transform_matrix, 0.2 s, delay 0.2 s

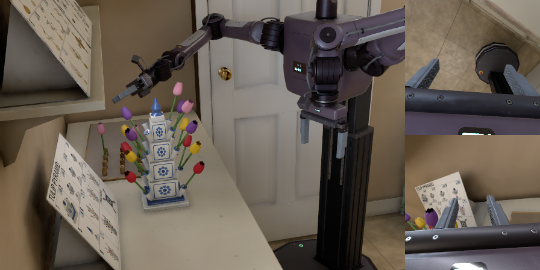R 663 -400 302, 96 11 -26, -2 -89 -45, 48. L 445 334 298, 0 0 -100, 0 -100 0, 110. Base. Camera 1383 1105 852, -53 -75 -40, -80 60 -5
right matrix: 0.283 -0.020 0.959 0.663 -0.439 -0.891 0.111 -0.400 0.853 -0.453 -0.261 0.302; gripper: 0.048
left matrix: 1.000 0.000 -0.002 0.445 0.000 -1.000 -0.001 0.334 -0.002 0.001 -1.000 0.298; gripper: 0.110
base: 0.000 0.000 0.000

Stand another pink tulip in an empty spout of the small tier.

right matrix: 0.087 0.059 0.994 0.643 -0.152 -0.986 0.072 -0.479 0.985 -0.157 -0.076 0.214
left matrix: 1.000 0.000 -0.003 0.445 0.000 -1.000 0.000 0.334 -0.003 0.000 -1.000 0.298
